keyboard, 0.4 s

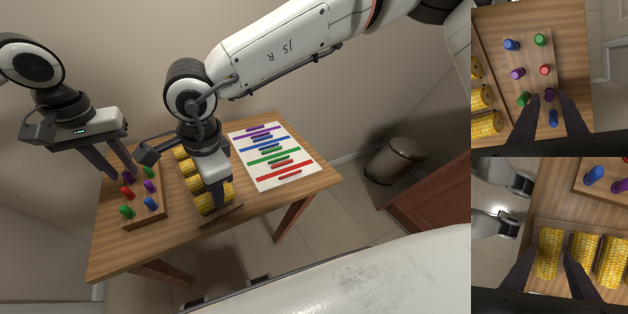R -55 357 199, 1 100 0, -49 0 87, 53. L -291 341 250, 0 100 0, -93 0 -37, 35. Base. Head -16 49. Camera 421, 0 75 66, 100 0 0

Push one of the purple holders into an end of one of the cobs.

R> d1 f23 x6 L> f25
